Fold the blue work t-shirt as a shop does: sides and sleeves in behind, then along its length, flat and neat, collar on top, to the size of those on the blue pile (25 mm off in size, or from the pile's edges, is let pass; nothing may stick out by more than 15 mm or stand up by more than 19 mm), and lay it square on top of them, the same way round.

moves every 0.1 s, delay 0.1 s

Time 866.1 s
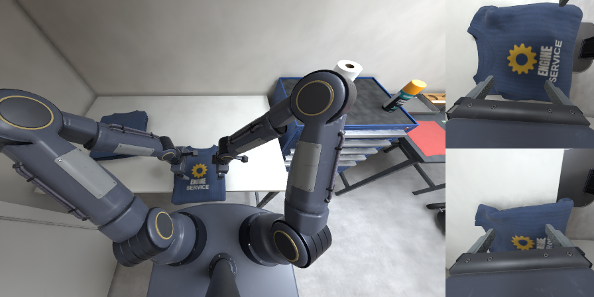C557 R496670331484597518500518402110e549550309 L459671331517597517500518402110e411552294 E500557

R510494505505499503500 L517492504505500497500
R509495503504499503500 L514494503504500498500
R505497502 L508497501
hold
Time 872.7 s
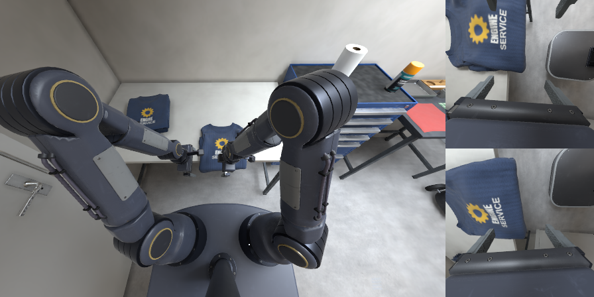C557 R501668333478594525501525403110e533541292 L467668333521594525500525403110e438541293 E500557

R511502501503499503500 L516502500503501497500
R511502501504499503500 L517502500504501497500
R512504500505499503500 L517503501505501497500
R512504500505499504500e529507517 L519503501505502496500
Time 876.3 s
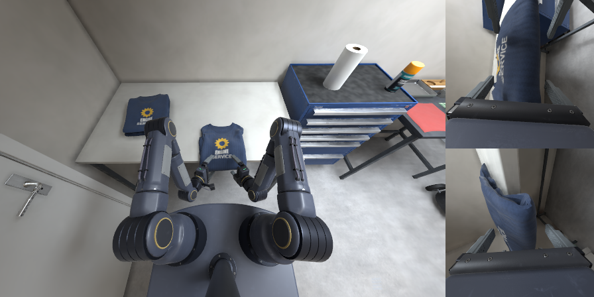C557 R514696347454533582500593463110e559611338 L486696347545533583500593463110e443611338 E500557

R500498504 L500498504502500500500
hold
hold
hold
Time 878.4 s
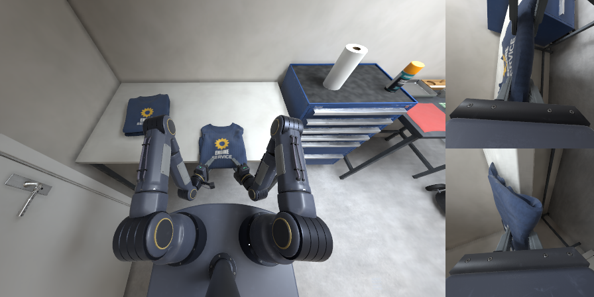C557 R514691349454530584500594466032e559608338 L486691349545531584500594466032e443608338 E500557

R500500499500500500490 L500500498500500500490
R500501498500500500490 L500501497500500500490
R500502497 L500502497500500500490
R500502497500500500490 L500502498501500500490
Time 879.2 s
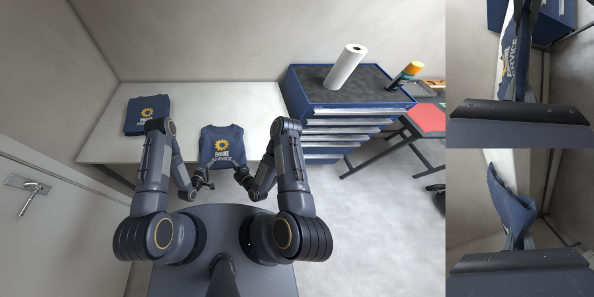C557 R514692348454530584500594466015e559610338 L486692348545530584500594466012e443610338 E500557

L500500499500500500494
R500500499500500500494 L500500500500500500494
R500500499500500500494
R500500499500500500495
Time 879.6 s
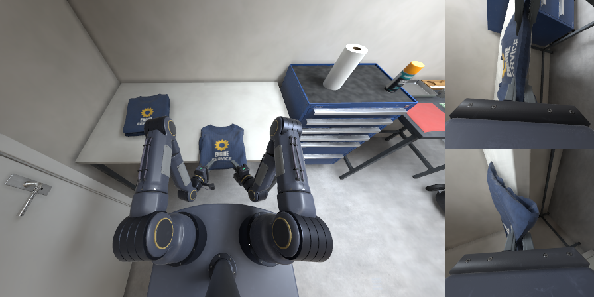C557 R514692348454530584500594466010e559610338 L486692348546530584500594466011e443610338 E500557

R500500500499500500495
R500500500499500500495
R500500499
hold
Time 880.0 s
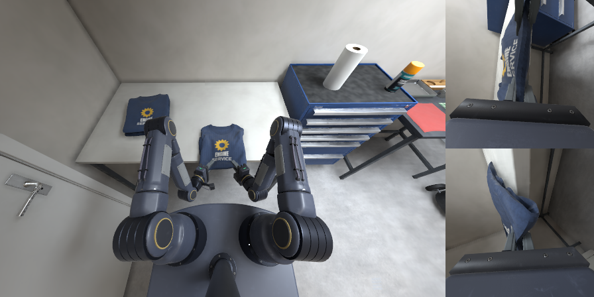C557 R514692348454530584500594466010e559610338 L486692348546530584500594466011e443610338 E500557

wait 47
R500497499499500499500 L500497499499499500500
R500494499498500499500 L500494499498499500500
R500492500497500500500 L500491499497500500500
R500490500497500500500 L500490499497501500500
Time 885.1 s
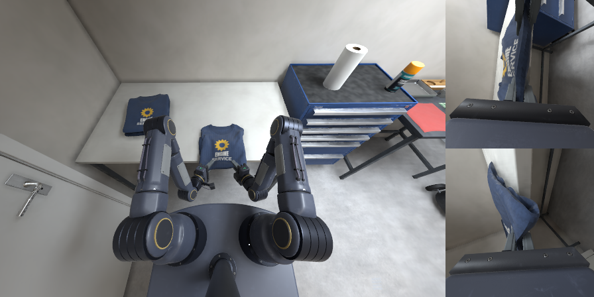C557 R514691348454531583500594465010e559608338 L486691348545531584501594465011e443608338 E500557

R500489500497500500500 L500489500497500500500
R500488499497500500500 L500489500497500500500
R500488500496500500500 L500487500496500500500
R500486500496500500500 L500486500496500500500
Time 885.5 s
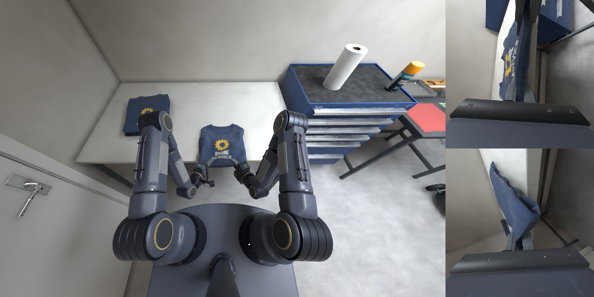C557 R514687348454535582500592460010e560601337 L486687348545535582500592460010e442600337 E500557

R500486500495500500500 L500485499496500500500
R500485500495500500500 L500485500495500500500
R500484500495500500500 L500484500495500500500
R500483500495500500500 L500483500495500500500
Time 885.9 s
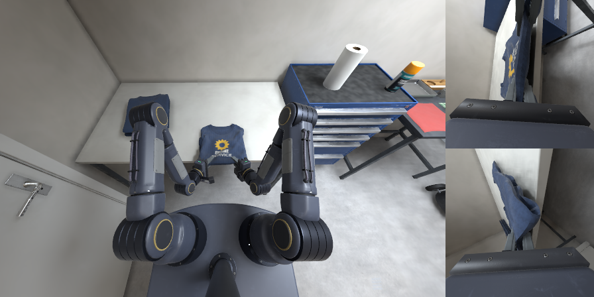C557 R514682348454541579500589454010e561590334 L486681348545540580500589454010e441589334 E500557

R500482500494500500500 L500482500494500500500
R501481500494500500500e509465482 L500481500493500500500
R501481500493500500500e510464479 L500481500493500500500
R500481501492500500500 L500481501493500500500
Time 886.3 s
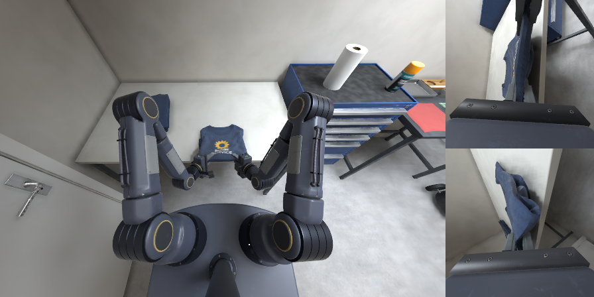C557 R514674349454547576500585448010e563576328 L487674349545547576500585447010e439575328 E500557

R500480502492500499500 L500480502492500500500
R500479502492500499500 L500479502492500500500
R500478502492499500500 L499478501492500500500
R500479502492500500500 L500479501492501500500
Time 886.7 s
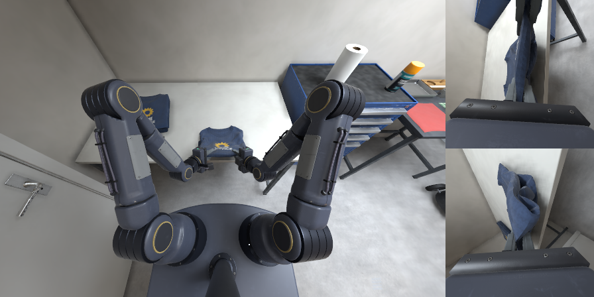C557 R514666350455555570500579438010e566561317 L487666350545555570501579438010e436560317 E500557

R500478502491500500500 L500478502491500500500
R500478502491500500500 L500478503491500500500
R500477502491500500500 L500477503491500500500
R500478503491500500500 L500478503491500500500
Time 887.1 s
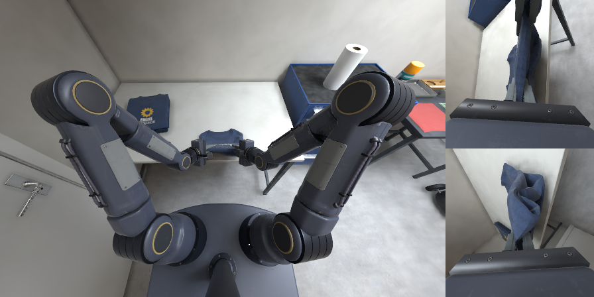C557 R514657351454563563500571429010e570549303 L487657351545563563501571429010e432548303 E500557

R500478504491500500500 L500477503491500500500
R501478504491500500500 L500477503491500500500
R500478503491499500500 L500478503491500500500
R500478503492499500500 L500478504492500500500
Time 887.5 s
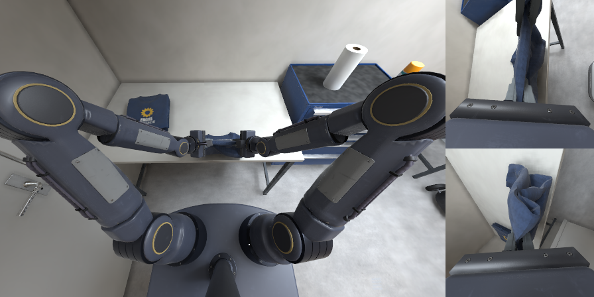C557 R514648353454570554500561421010e574542292 L487648353545570555501561421010e428542291 E500557

R500477505492500500500 L499477505492500500500
R500478506493500500500 L499478505493501500500
R500478506494500500500 L500479506494501500500
R500478507494500500500 L500478508494500500500
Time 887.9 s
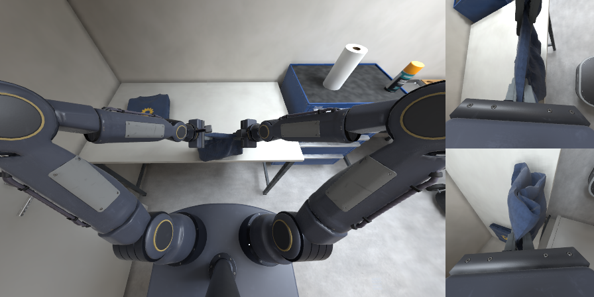C557 R514639356454576546500552415010e578541285 L486639355545576546500552415010e423541284 E500557

R500479508494500500500 L500479508494500500500
R500480509494500500500 L500479508495500500500
R500480509495500500500 L500480509495500500500
R500480509495500500500 L500480509494500500500
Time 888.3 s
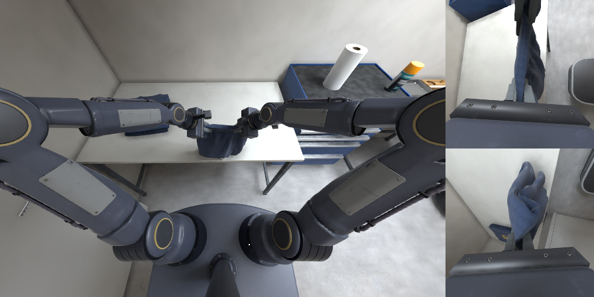C557 R514631359454580539500544410010e579540283 L486631359545580540500545411010e421540282 E500557

R500481508495500500500 L500482508494500500500
R500482508495500500500 L500481508495500500500
R500482508495500500500 L500482508496500500500
R500483507495500500500 L500483507496500500500e505499504
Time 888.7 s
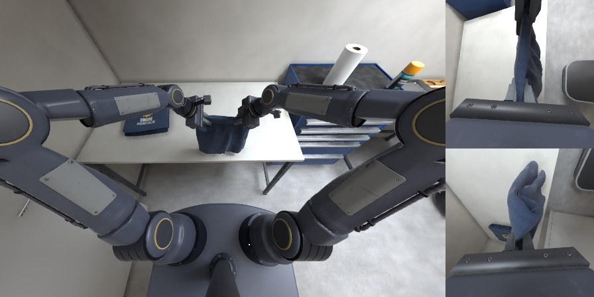C557 R514623363454582534500538407010e579540284 L486623363545583534500538407010e422541283 E500557

R500484507 L500484507496500500500
R500484507498500500500 L500484507497500500500
R500485506498500500500 L500485506498500500500
R500486506498500500500 L500486506498500500500
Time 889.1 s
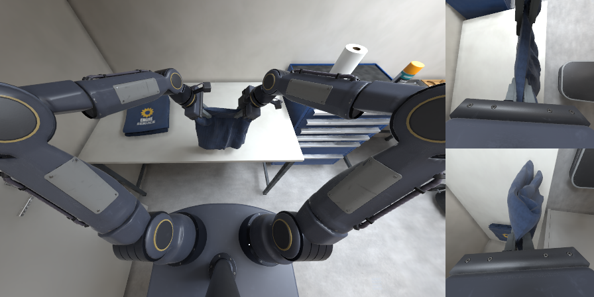C557 R514616367454584529500533406009e578541285 L486616366545584529500533405010e423541285 E500557

R500487505498500500500 L500487506
R500487505498500500500 L500487505498500500500
R500489505498500500500 L500488504
R500489505 L500489504498500500500
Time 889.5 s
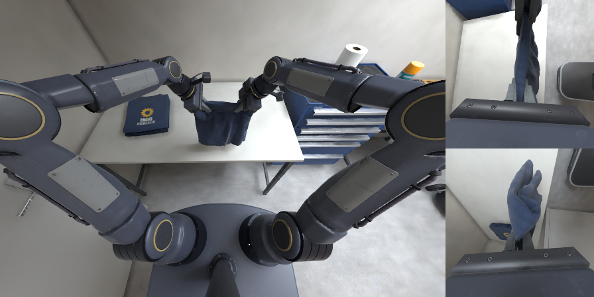C557 R514611369454585527500530405009e577541287 L486611369545585527500530405009e424541286 E500557

R501490504499500500500 L500490504
R501491503499500500500 L500491504499500500500
R500492503 L500492503499500500500
R500493502499500500500 L499493502
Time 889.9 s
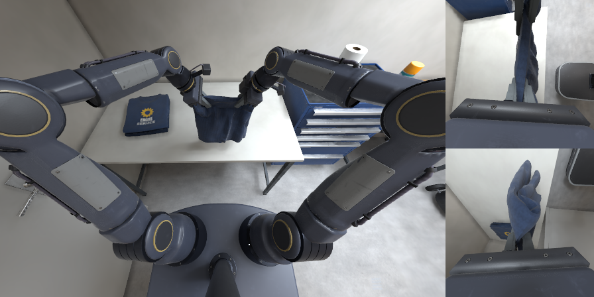C557 R514607372454585525500529404009e577542288 L486607371545586525500529404009e425542288 E500557

R500496501e495500503
L500498500
L500499499
hold
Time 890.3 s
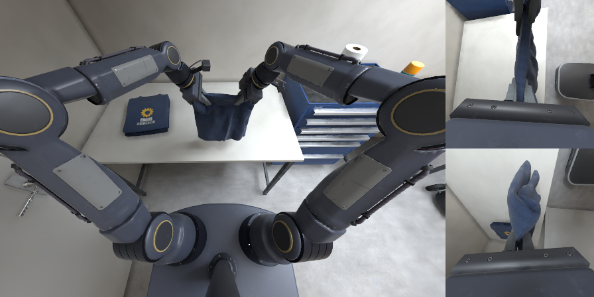C557 R514606373454585525500528404009e576542289 L486605372545586525500528404009e425542288 E500557

hold
hold
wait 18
R500499498 L500499498
R500499496 L500499496
